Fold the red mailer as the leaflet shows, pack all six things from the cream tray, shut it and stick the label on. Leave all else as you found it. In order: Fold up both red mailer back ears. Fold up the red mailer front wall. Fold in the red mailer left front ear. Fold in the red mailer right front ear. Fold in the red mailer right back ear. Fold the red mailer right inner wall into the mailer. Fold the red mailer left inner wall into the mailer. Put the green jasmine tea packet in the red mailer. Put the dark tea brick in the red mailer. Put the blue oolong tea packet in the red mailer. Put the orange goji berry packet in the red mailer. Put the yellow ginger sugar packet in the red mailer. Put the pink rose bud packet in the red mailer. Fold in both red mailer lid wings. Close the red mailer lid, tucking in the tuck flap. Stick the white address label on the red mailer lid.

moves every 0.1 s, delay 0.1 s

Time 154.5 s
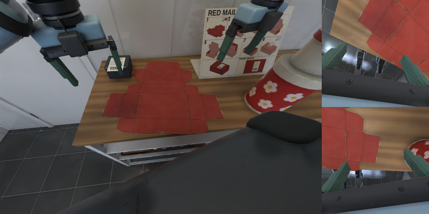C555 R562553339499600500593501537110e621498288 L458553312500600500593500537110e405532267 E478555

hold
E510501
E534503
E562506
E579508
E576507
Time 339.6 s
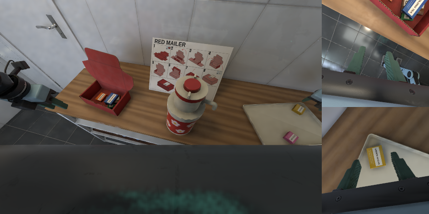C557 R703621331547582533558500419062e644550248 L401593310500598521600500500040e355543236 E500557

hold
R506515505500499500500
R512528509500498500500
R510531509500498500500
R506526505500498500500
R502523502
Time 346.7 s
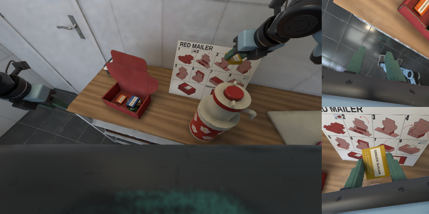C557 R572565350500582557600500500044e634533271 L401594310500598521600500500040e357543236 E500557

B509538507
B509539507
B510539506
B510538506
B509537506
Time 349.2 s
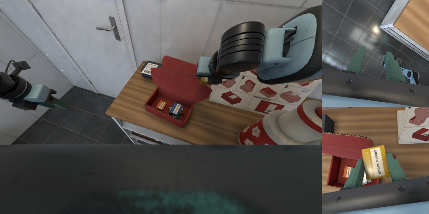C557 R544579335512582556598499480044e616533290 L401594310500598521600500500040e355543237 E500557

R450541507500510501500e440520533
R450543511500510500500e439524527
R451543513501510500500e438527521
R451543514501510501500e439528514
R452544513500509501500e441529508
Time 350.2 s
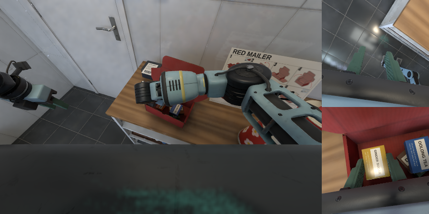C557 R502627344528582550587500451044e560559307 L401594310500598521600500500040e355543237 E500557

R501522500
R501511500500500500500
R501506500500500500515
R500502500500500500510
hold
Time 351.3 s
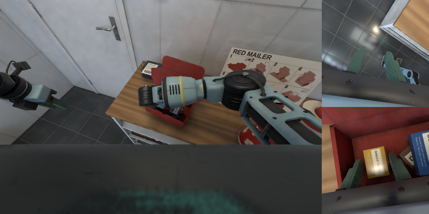C557 R502630344524587543587500451054e561564306 L401594310501598521600500500040e355543237 E500557

R507455496477500512500
R520454493485497507500
R534457488494493502500
R543458486499492501500
R547458484500492500500e551477489
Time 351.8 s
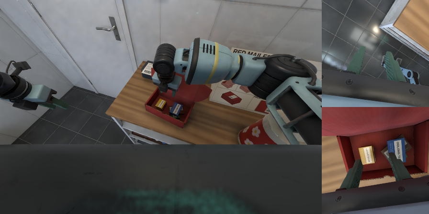C557 R513606340509598519590500457054e579553307 L401594310501598521600499500040e355543237 E500557

R548459484500492499500e550476485
R547460484499492499500e546478482
R547462486499492500500e545481478
R548464490499492499503
R550469498499492499500
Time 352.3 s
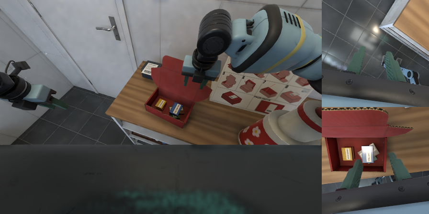C557 R538584331505598520596501472055e605541298 L401594310501598521600500500040e355543236 E500557

R550474505499492499504
R550480513500492500500
R552483519500491500505
R553486522499491499500e522496477
R552487524500492499504
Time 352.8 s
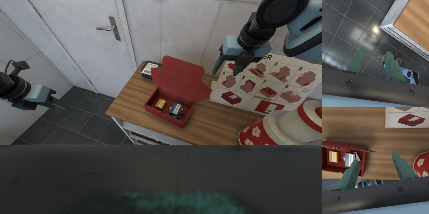C557 R565572337502598520599501488066e623538284 L401594310501598521600500500040e355543236 E500557

R552487525500492500500
R549490523500492499500
R531493515500495499500
R510497505
hold
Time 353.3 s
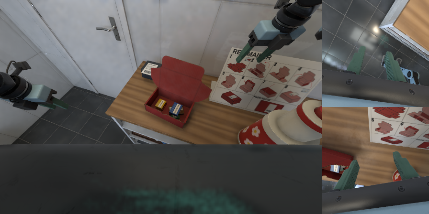C557 R587567347500598520600500500070e629537277 L401594310500598521600500500040e355543237 E500557

hold
hold
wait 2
R499501500
hold
hold
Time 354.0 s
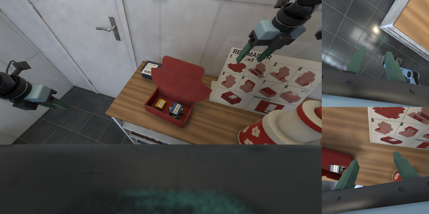C557 R587567347500598521600500500070e629537277 L401594310500598521600500500040e355543237 E500557

hold
B500499499
B500496496
R501500500 B499492492
B499487488
B498482484
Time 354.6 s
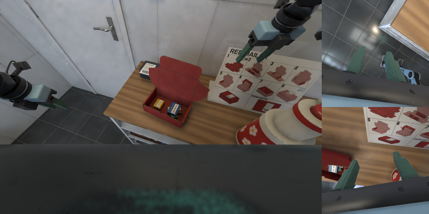C557 R587567347500598521600500500070e629537277 L401594310501598521600499500040e355543236 E500557

B498478480
B497475477
B497472474
R500500500 B497469471
B497466468
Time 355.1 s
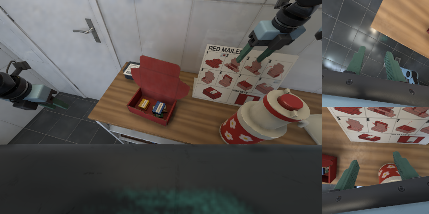C557 R587567347500598521600500500070e627537278 L401594310501598521600500500040e353543235 E500557

B496464467
B496463466
B495463465
B495462465
B496463466
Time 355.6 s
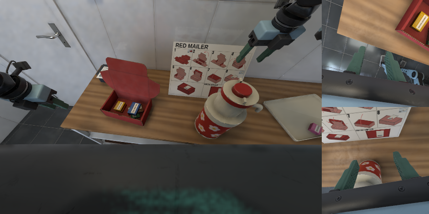C557 R587567347500598521600500500070e627537279 L401594310500598521600500500040e353543235 E500557

B496463466
B496465467
B496467469
B497469471
B497472474
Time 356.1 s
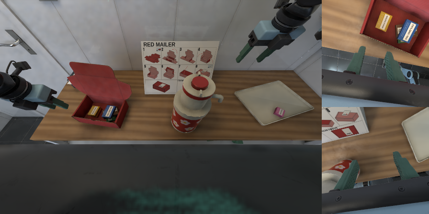C557 R587567347500598521600500500070e627537278 L401594310500598521600500500040e353543235 E500557

B498475477
B498479480
B498483484
B499487488
B499492493
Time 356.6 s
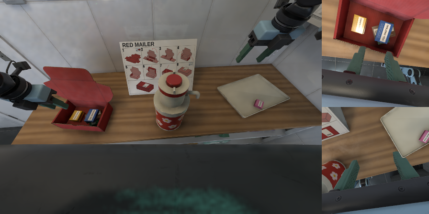C557 R587567347500598521600500500070e628537277 L401594310500598521600500500040e354543236 E500557

B500496497
hold
hold
hold
hold
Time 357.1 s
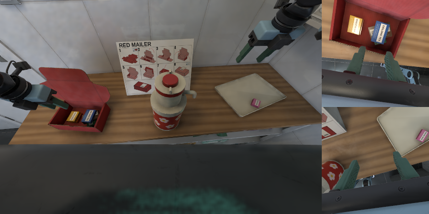C557 R587567347500598521600500500070e630537277 L401594310500598521600500500040e355543237 E500557

R521518499498492499503
R541536498496483498500
R551545497495480498500
R551544497495480498500
R549543497495480498500
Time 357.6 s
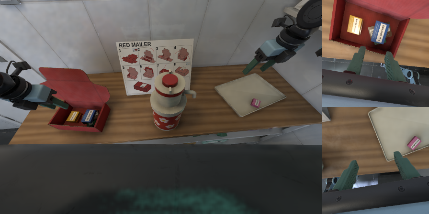C557 R604582346498599515597498523073e634542270 L401594310500598521600500500040e355543237 E500557

R549543497496479498500
R550543497496479498500e505508490
R550543497496480498500
R549542498496480498500
R549543497495479497500
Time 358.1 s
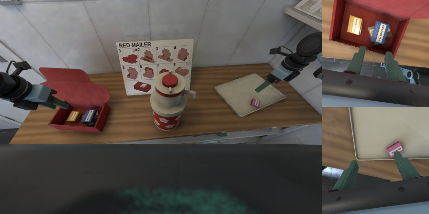C557 R631605345497600507582498557073e637549265 L401594311501598521600500500040e355543237 E500557

R549542498496479497500
R546540498496481498500
R529525499498488499500
R510508500
R500499501
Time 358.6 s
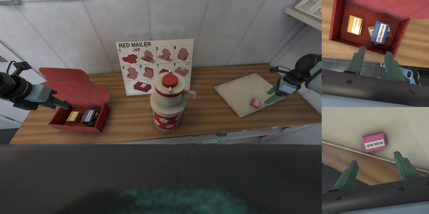C557 R652623343499600500561501579073e633556270 L401594310500598521600500500040e355543237 E500557

R499499500500500499500
R498503501500500499503
R493515507
R488527511
R488530509
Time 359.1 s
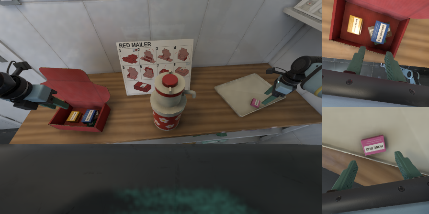C557 R650627345500600500561500579076e633557271 L401594311500598521600500500040e355543237 E500557

R493526505e491509510
R497523502500500500500e492507508
R500519501500500500472e494508506
R499512500
R499504499
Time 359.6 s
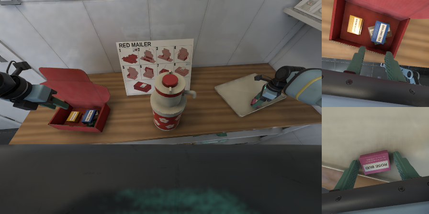C557 R647640347500600500561500579063e628562276 L401594310500598521600500500040e355543237 E500557

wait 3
R500500500500500500493
R500500500500500500504
hold
hold
R500481500
R500462500
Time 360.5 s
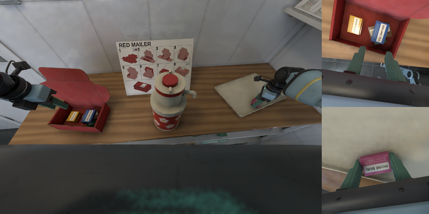C557 R647640347500600500561500579053e628563276 L401594310500598521600500500040e355543237 E500557

R498451496
R493453490500502500500
R485466480500513500500
R477481469500524501500
R470490460500530501500e520489461
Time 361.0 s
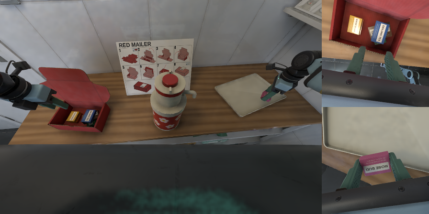C557 R644619343501600501567499574053e636554267 L401594310501598521600500500040e355543237 E500557

R467492456500531501500e517490462
R465493454500531501500e515490461
R465494454499531501500
R465493454499531501500
R467493457500529501500
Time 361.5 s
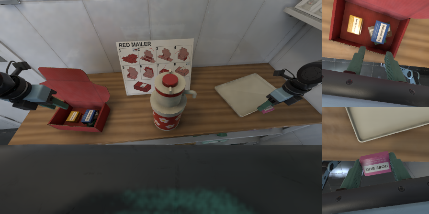C557 R626613320501600501596499527053e645548246 L401594310500598521600500500040e355543236 E500557

R479497472500518501500
R492500490499507501500
hold
hold
hold
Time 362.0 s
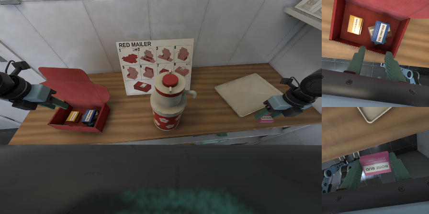C557 R617611308500600500600500500053e647546238 L401594310500598521600500500040e355543236 E500557

hold
B500501500
B499503500
B499505499
B498508498
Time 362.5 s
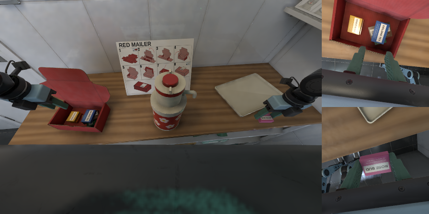C557 R617612308500600500600500500053e646546238 L401594310500598521600500500040e355543236 E500557

B497511497
B496514496
B496517496
B496520496
B495522495
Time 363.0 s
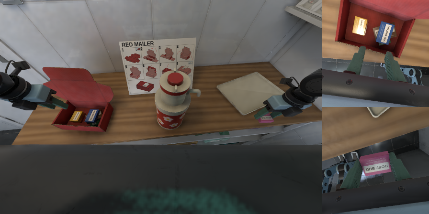C557 R617612308500600500600500500053e646546238 L401594310500598521600500500040e355543236 E500557

B494524494
B494526494
B493528493
B493530493
B492533492
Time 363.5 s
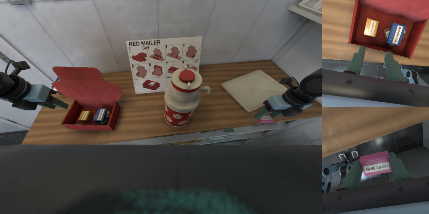C557 R617612308500600500600500500053e646546238 L401594310500598521600500500040e355543236 E500557

B492534492
B491536492
B491536492
B491538491
B491539491
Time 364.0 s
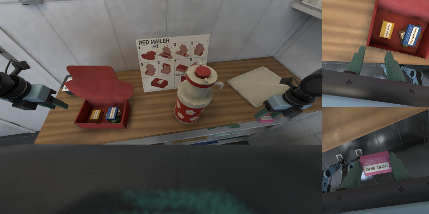C557 R617612308500600500600500500053e646546238 L401594310500598521600500500040e355543236 E500557

B491539491
B491540490
B490540490
B490540491
B491540491
